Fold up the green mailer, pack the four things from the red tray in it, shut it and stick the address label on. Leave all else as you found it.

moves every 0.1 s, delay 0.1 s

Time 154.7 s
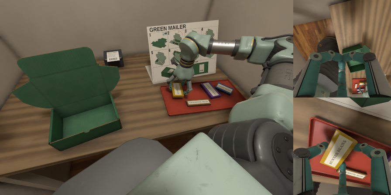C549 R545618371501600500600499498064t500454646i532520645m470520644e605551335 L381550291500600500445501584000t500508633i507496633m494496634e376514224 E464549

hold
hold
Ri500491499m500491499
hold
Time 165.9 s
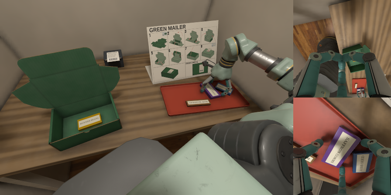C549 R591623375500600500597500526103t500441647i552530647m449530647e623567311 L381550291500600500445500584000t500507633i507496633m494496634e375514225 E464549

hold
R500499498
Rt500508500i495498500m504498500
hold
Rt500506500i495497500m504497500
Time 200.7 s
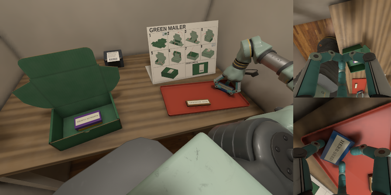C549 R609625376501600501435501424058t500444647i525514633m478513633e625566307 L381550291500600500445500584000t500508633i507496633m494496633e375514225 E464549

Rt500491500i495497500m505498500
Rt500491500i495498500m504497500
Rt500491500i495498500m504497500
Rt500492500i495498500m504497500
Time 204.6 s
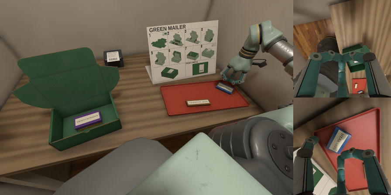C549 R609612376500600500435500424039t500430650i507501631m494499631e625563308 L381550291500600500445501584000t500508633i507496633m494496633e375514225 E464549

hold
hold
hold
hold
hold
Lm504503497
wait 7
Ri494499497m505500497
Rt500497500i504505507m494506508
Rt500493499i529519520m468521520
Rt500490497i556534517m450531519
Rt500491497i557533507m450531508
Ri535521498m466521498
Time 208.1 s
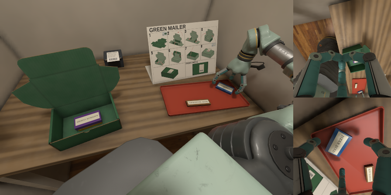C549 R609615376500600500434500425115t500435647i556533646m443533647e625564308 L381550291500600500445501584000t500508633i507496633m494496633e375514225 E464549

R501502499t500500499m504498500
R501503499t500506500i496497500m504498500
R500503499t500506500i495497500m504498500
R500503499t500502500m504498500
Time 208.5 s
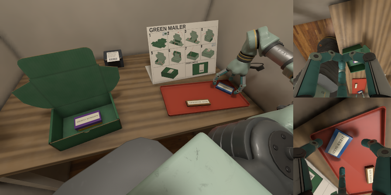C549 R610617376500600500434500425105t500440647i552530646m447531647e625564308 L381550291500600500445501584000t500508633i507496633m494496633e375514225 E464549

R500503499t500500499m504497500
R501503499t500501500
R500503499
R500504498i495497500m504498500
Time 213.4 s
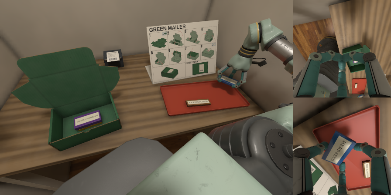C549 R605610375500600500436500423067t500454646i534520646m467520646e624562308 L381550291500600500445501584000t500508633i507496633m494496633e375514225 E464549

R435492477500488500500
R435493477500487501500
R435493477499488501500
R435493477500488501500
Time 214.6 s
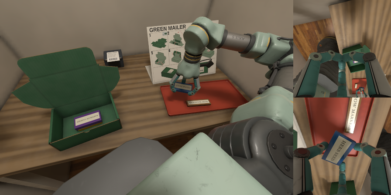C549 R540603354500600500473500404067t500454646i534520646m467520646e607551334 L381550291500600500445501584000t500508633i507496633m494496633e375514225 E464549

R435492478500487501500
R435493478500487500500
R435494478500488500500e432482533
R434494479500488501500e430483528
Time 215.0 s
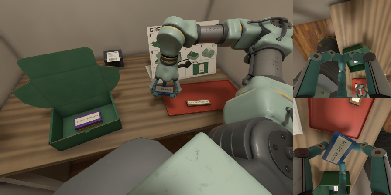C549 R518601347500600500488500401067t500454646i534520646m467520646e588543347 L381550291500600500445501584000t500508633i507496633m494496633e376514225 E464549

R434495479500488501500e428485523
R435495479499487501500
R435497478499487501500
R435498478500487501500
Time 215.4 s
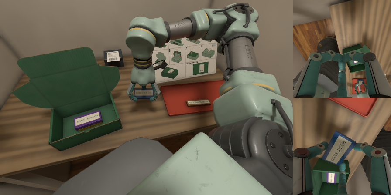C549 R496599340500600500502500400067t500454646i534520646m467520646e564537355 L381550291500600500445501584000t500508633i507496633m494496633e376514224 E464549

R435500478500487501500i493496499m507495499
R435501478500487500500
R435504478500487500500
R436506478500487501500t500510499i496493499m504494499
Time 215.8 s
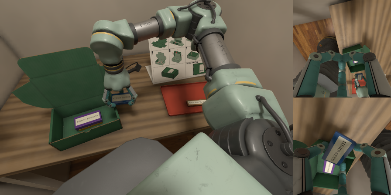C549 R474599333500600500518500402065t500454646i532522646m469520646e540535358 L382550291500600500445501584000t500508633i507496633m494496633e376514224 E464549

R437511479500487501500
R439516479500488501500
R445526481501490501500
R454534484501492501500i498492499m502493499
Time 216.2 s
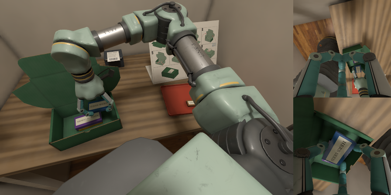C549 R452603326500600499532499405064t500454647i531521646m470521646e516537354 L382550291500600500445501584000t500508633i507496633m494496633e376514224 E464549

R471531490
R486522495
R497514499
R501510499t500508499i498495499m501495499
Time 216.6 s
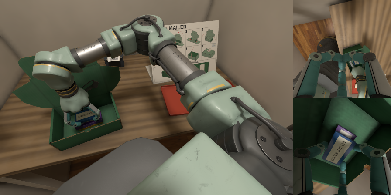C549 R440613322500600500539500408064t500454647i532520646m470520646e504543350 L382550291500600500445501584000t500508633i507496633m494496633e377514224 E464549

R502507499t500503500i499498500m500498500
Rt500499500i501500500m499500500
Rt500498500i502501500m498501500
Rt500497500i503502500m497502500
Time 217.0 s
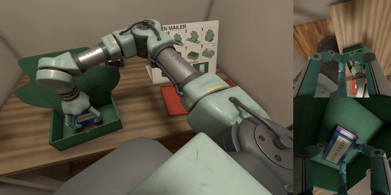C549 R439616322500600500539500408065t500453647i532521646m469520646e503546350 L382550291500600500445500584000t500508633i507496633m494496633e376514224 E464549

Rt500496500i504502500m496502500
Rt500490499i513506500m486507500
Rt500494500m487506501
Rt500499500i510504500
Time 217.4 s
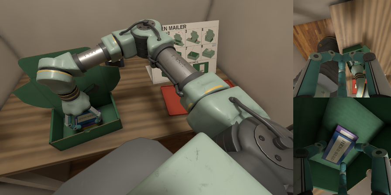C549 R439616322500600500539500408078t500447647i537524646m464524646e503546350 L382550291500600500445501584000t500508633i507496633m494496633e376514224 E464549

Rt500502500m495501500
hold
hold
hold
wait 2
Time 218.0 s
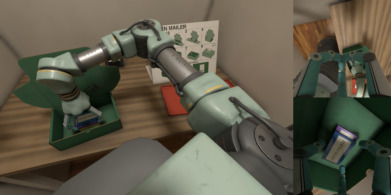C549 R439616322500600500539500408093t500446647i547528646m453527647e503546350 L382550291500600500445501584000t500508633i507496633m494496633e376514224 E464549

hold
R501497500
R501488500
R501479500
R502480500
hold
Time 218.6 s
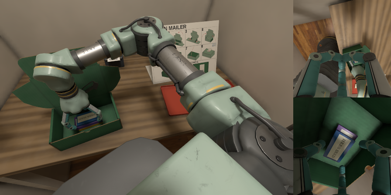C549 R439612322500600500539500408093t500446647i547528646m453527647e503544350 L382550291500600500445501584000t500508633i507496633m494496633e376514224 E464549

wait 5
R502499500
hold
hold
R515483503t500505500i495497500m504497500
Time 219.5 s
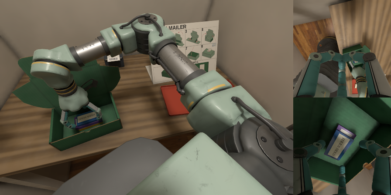C549 R440611322500600500539500408093t500446647i547528646m453527647e504542350 L382550291500600500445501584000t500508633i507496633m494496633e376514224 E464549

R529468506500501500500
R546462510500503500500t500505500m504497500
R557470511500504500500t500505500i496497500m504498500
R564481513500505500500t500505500i496497500m504498500
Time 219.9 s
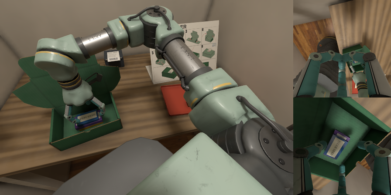C549 R447603324500600500538501407084t500450647i543525646m456525647e512537352 L382550291501600500445501584000t500508633i507496633m494496633e376514224 E464549

R567488514500505500500t500504500m504498500
R568493514499505500500t500503500i496497500m505498500
R568495514499504499500i499499500m502499500
R568497514500504499500t500503500i496498500m504498500
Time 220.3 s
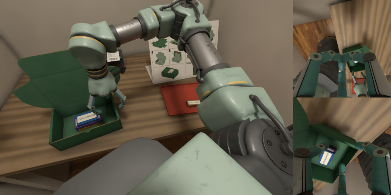C549 R468598329499600500532501405073t500455647i539522646m461523647e533534357 L382550291500600500445501584000t500508633i507496633m494496633e376514224 E464549

R568498514500504499500t500500501i500500501m500499500
R568500513500505499500t500499500m499500500
R568500514500505500500i501501500m499501500e574506486
R568501514500505500500e575509481
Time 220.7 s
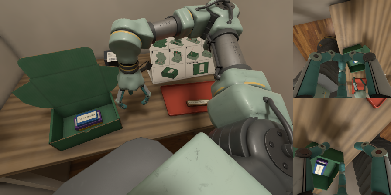C549 R491598334499600500528500404071t500456647i538521647m463521647e558536357 L382550291500600500445501584000t500508633i507496633m494496633e376514224 E464549

R567502514500505500500e574512476
R567503513500505499500e571515471
R567503513500505499500
R567504513500505499500
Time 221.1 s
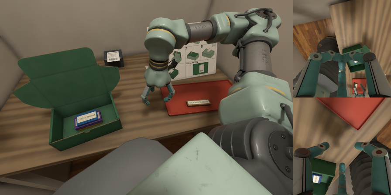C549 R513599339499600500522500402072t500456647i538522646m462522647e584540349 L381550291500600500445500584000t500508633i507496633m494496633e376514224 E464549

R567504513500505499500
R567505513500504499500
R566506513500504499500
R566508514500505499500
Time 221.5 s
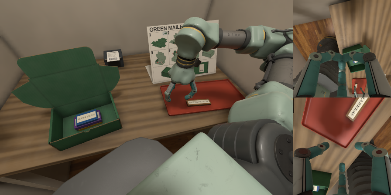C549 R536600344499600500516500401072t500456647i538522646m462522647e606549334 L381550291500600500445501584000t500508633i507496633m494496633e376514225 E464549

R565510514501505499500
R563516513501505499500
R557521511
R539518507500502499500
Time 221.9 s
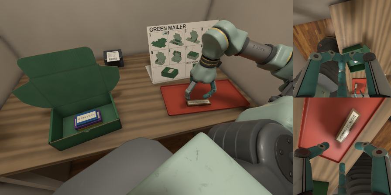C549 R558604349499600500511500401072t500456647i538522646m462522647e620560318 L381550291500600500445501584000t500508633i507496633m494496633e376514225 E464549

R520509503
hold
hold
hold
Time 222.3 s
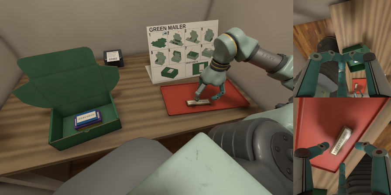C549 R568609351500600499509499400072t500456647i538522646m462522647e623564310 L381550291500600500445500584000t500508633i507496633m494496633e375514225 E464549

hold
hold
hold
R498498498
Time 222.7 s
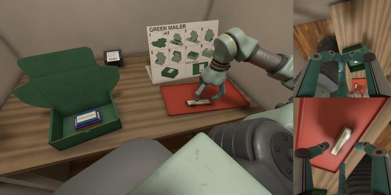C549 R568609351500600500509500400072t500456647i538522646m462522647e624564310 L381550291500600500445501584000t500508633i507496633m494496633e375514225 E464549

hold
hold
hold
hold
R500508499
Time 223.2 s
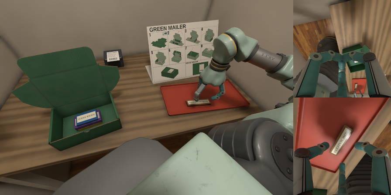C549 R567609350500600500509500400072t500456647i538522646m462522647e624563310 L381550291500600500445501584000t500508633i507496633m494496633e376514225 E464549

R500517499e501506498
R501524498500501500500e500510497
R501525499e500509497
R501523499
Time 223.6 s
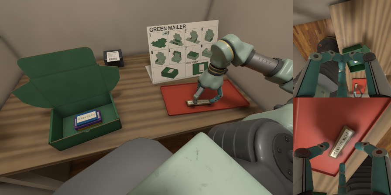C549 R567615350500600499509499400072t500456647i538522646m462522647e624565310 L381550291500600500445501584000t500508633i507496633m494496633e376514225 E464549

R500520498 L500499498
R500518498
R500515498
R500510498
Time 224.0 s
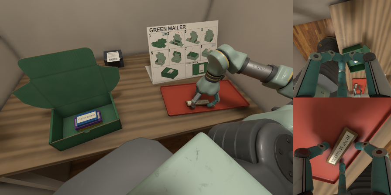C549 R567623350500600499508500400072t500456647i538522646m462522647e624567309 L381550291500600500445501584000t500508633i507496633m494496633e375514225 E464549

R500504499
hold
Rt500504500i497498500m503498500
Rt500505500i496498500m504497500
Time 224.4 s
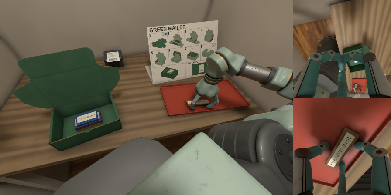C549 R567625350500600500508500400072t500456647i538522646m462522647e624568309 L381550291500600500445500584000t500508633i507496633m494496633e375514225 E464549

Rt500505500i496498500
Rt500504500i496498500m504497500
hold
Rt500506499i492495499m508495499
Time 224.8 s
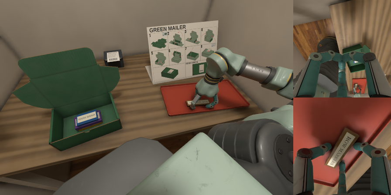C549 R567625350500600499508499400063t500462647i534520646m466520647e624568309 L381550291500600500445501584000t500508633i507496633m494496633e375514225 E464549

Rt500510498i487492497m513493497
Rt500511497i487492496m513492496
Rt500496501i504502501m496502501
Rt500497501i506503502m494502502
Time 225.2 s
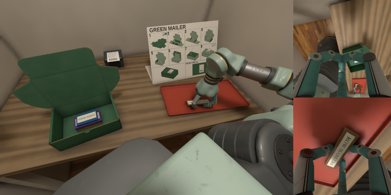C549 R567625350500600500508500400043t500468646i524515644m476515644e624568308 L381550291500600500445501584000t500508633i507496633m494496633e375514225 E464549

Ri507503503m492503503
Rt500499501i502501501m497501501
Rt500500501
Rt500501500
hold
Rt500505499i497498500m503498500
Rt500506500i496497500m504498500
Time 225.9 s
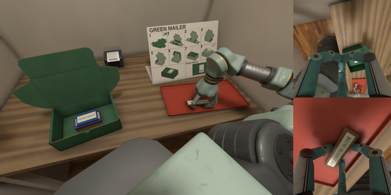C549 R567625351500600500508500400053t500465647i530518647m470517647e624568309 L381550291500600500445501584000t500508633i507496633m494496633e375514225 E464549

hold
R500500499t500499500i496497500m501500500
Ri495497500m499500500
hold
Rt500506499i497498499m505497499
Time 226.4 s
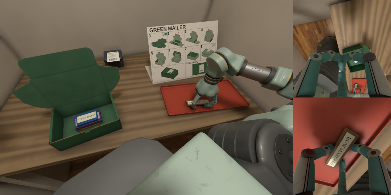C549 R567625351500600500508500400049t500467647i527516647m472517647e624568309 L381550291500600500445500584000t500508633i507496633m494496633e375514225 E464549

Rt500511497i494496497m510494497
R500499499t500514496i490493496m513492495
R500493499i491492496m510492496
R500484498m505492498
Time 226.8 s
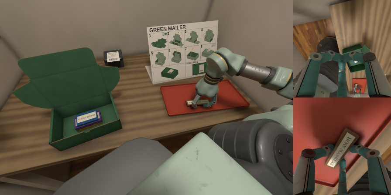C549 R567625351500600500508500400041t500469646i522515646m478515645e624568309 L381550291500600500445501584000t500508633i507496633m494496633e375514225 E464549

R500467499i495492497m503492498
R500455499i496491497
R499461499
R499477498i493493497m507493497
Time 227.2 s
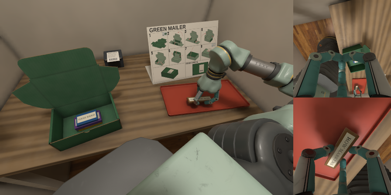C549 R567617351500600500508500400038t500469647i521515645m479515645e624566309 L381550291500600500445501584000t500508633i507496633m494496633e375514225 E464549

hold
hold
Ri496493498m504493498
hold
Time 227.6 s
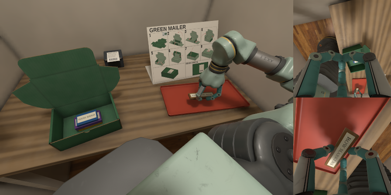C549 R567611350500600500508500400035t500469647i517515644m483515644e624564310 L381550291500600500445501584000t500508633i507496633m494496633e375514225 E464549

R490494497500499500500i499492498m501493498e496501509
R472485493500498500500i497493498m503494498
R453480489501497500500
R441480486500496500500
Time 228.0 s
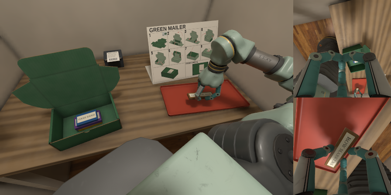C549 R564610350500600500509500400035t500469647i517515644m483515644e622564312 L381550291500600500445500584000t500508633i507496633m494496633e375514225 E464549

R436485485500495500500
R435488484500495500500
R435491484500495501500
R434492483500495501500
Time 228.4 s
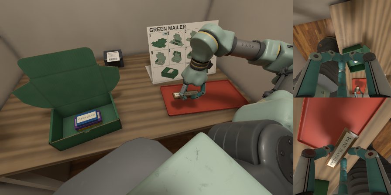C549 R544604346501600500514500401035t500469647i517515644m483515644e612553329 L381550291500600499445501584000t500508633i507496633m494496633e376514225 E464549

R434493484500495501500e437466546
R433493483500495501500e432470543
R433494484500495501500e429472537
R433494484500496501500e425478532
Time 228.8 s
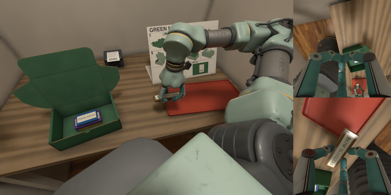C549 R522602341501600501520500402035t500469647i517515644m483515644e592542344 L381550291500600500445501584000t500508633i507496633m494496633e376514225 E464549

R434495484499496501500
R434495484500495501500
R435496484500495501500
R434496484500495501500
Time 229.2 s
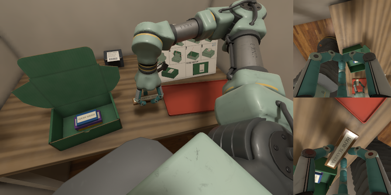C549 R500600336500600500525500403035t500469647i517515644m483515644e567535354 L381550291500600500445501584000t500508633i507496633m494496633e376514225 E464549

R435497484500495500500
R434498484500495500500
R434499485500495501500
R435500485500495501500
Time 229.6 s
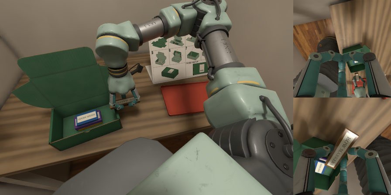C549 R478600331501600500531500405035t500469647i517515644m483515644e542532357 L382550291500600500445501584000t500508633i507496633m494496633e376514224 E464549

R435503485500495501500
R436506485500495501500
R440514485500496501500
R446525487500497501500
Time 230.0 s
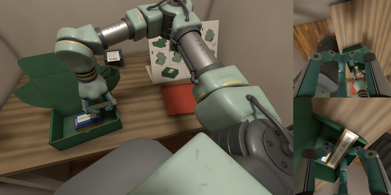C549 R455601326501600500536500407035t500469647i517515644m483515644e519533354 L382550291500600500445501584000t500508633i507496633m494496633e376514224 E464549

R460529490
R477525495
R492517498500499501500
R500512500
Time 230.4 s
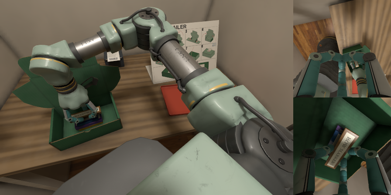C549 R440610322500600500539500408035t500469647i517515644m483515644e504539349 L382550291500600500445501584000t500508633i507496633m494496633e377514224 E464549

R502509500t500506498i498497499m501496499
R502505500501500500500t500499500i499500500m501500500
Rt500498500i501501500m499501500
Rt500498500i503501500m497501500
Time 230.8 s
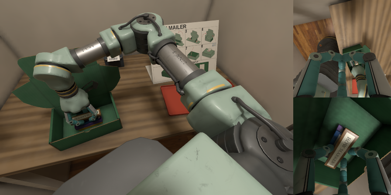C549 R439613322500600500540500408036t500468647i517515644m483515644e503542350 L382550291500600500445500584000t500508633i507496633m494496633e376514224 E464549

Rt500497500i504501500m496502500
Rt500493500i511504501m489504501
Rt500490500i513504502m487504502
Rt500490500i512503502m488503502
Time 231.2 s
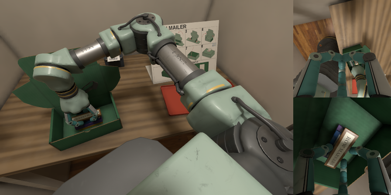C549 R439614322500600501540500408045t500464647i522517645m478518645e503542349 L382550291500600500445500584000t500508633i507496633m494496633e376514224 E464549

Rt500498500
Rt500503500i504501501
Rt500503500i503501500m497500500
Rm498500500
